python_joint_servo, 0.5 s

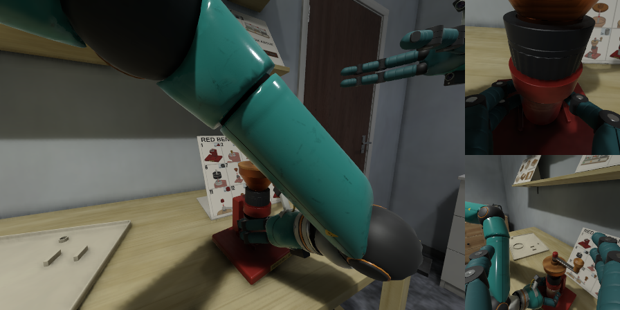R joints 48 45 9 91 121 -82 42, 488 -193 386, 11 99 -7, 99 -10 6, 126, tips 0 -75 146, 12 74 147, -12 74 147. L joints 108 -3 -122 70 -121 88 50, 551 -19 60, 77 47 -43, 51 -86 -1, 52, tips 0 35 145, 12 -35 147, -12 -34 147. Torso joints 479. Base. Camera 200 9 274, 99 9 -14, 9 -100 0
right.servo_j([0.844, 0.791, 0.160, 1.586, 2.119, -1.440, 0.738])
right.gripper.move(0.126)
right.move_thumb(0.000, -0.075, 0.146)
right.move_index(0.012, 0.074, 0.147)
right.move_middle(-0.012, 0.074, 0.147)
left.servo_j([1.885, -0.052, -2.123, 1.223, -2.108, 1.529, 0.868])
left.gripper.move(0.052)
left.move_thumb(0.000, 0.035, 0.145)
left.move_index(0.012, -0.035, 0.147)
left.move_middle(-0.012, -0.034, 0.147)
torso.move(0.479)
base.move(0.000, 0.000, 0.000)

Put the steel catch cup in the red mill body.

left.gripper.move(0.059)
left.move_thumb(0.000, 0.039, 0.146)
left.move_index(0.012, -0.039, 0.147)
left.move_middle(-0.012, -0.039, 0.147)
